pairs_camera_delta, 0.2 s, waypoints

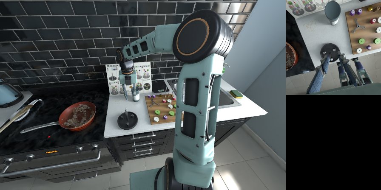R -85 9 670, 0 74 67, 99 -9 11, 36. Base. Camera 670, 0 -74 -67

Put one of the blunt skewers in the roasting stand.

position x=+0 y=+0 z=+0 | base forward=+3 left=-25 turn_left=+0.0
